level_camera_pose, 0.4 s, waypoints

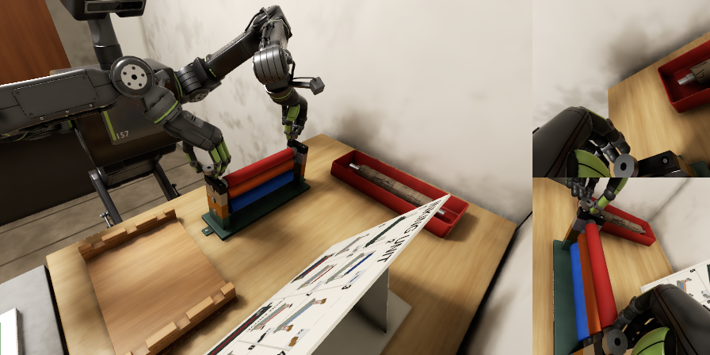R -121 331 477, 0 100 0, 100 0 6, 24, tips 15 28 124, 21 69 126, 4 66 125, -12 65 122, -27 67 109. L 85 330 654, 0 100 1, -56 1 -83, 25, tips 15 -28 124, 21 -68 125, 4 -67 126, -12 -66 121, -27 -67 109. Base. Camera 1321, 2 60 80, 100 -3 0
R470583369500600500600500506024t500500500i500500500m500500500r500500500l500500500 L521582414500600501444501417025t500500500i500500500m500500500r500500500l500500500 B500500500

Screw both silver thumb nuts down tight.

R470583370500600500581500442004t506544476i499472489m501487494r500498500l500497500 L521582414500600501404500471004t505461482i499524491m501513494r500503500l500503500
